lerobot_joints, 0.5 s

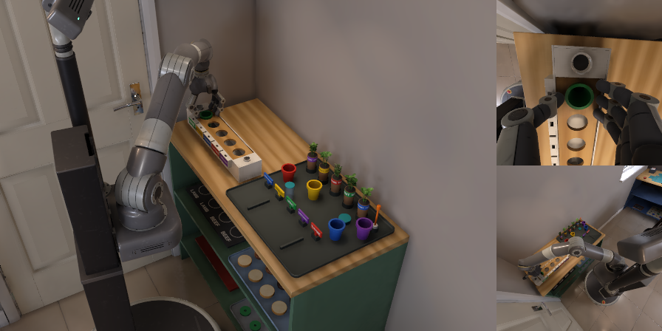R joints -50 49 15 66 -36 77 35, 436 592 99, 4 2 -100, 99 16 5, 58, tips 0 -40 176, 30 38 178, 0 42 179, -30 39 178. Torso joints 741. Base. Camera -47 -1231 1309, 27 73 -62, 94 -35 0
{"j1.pos": -49.7, "j2.pos": 48.7, "j3.pos": 15.4, "j4.pos": 65.7, "j5.pos": -36.0, "j6.pos": 76.6, "j7.pos": 34.9, "grip.pos": 38, "thumb_x.pos": 0.0, "thumb_y.pos": -39.5, "thumb_z.pos": 175.7, "index_x.pos": 30.3, "index_y.pos": 37.9, "index_z.pos": 177.6, "middle_x.pos": 0.0, "middle_y.pos": 41.8, "middle_z.pos": 178.7, "ring_x.pos": -30.3, "ring_y.pos": 39.1, "ring_z.pos": 178.3, "t1.pos": 741.0, "forward.pos": 0.0, "left.pos": 0.0, "turn_left.pos": 0.0}

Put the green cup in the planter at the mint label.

{"j1.pos": -49.7, "j2.pos": 47.6, "j3.pos": 15.4, "j4.pos": 65.7, "j5.pos": -36.0, "j6.pos": 78.1, "j7.pos": 34.2, "grip.pos": 47, "thumb_x.pos": 0.0, "thumb_y.pos": -53.9, "thumb_z.pos": 176.6, "index_x.pos": 30.3, "index_y.pos": 37.7, "index_z.pos": 177.5, "middle_x.pos": 0.0, "middle_y.pos": 41.5, "middle_z.pos": 178.7, "ring_x.pos": -30.3, "ring_y.pos": 39.1, "ring_z.pos": 178.3, "t1.pos": 740.9, "forward.pos": 0.0, "left.pos": 0.0, "turn_left.pos": 0.0}
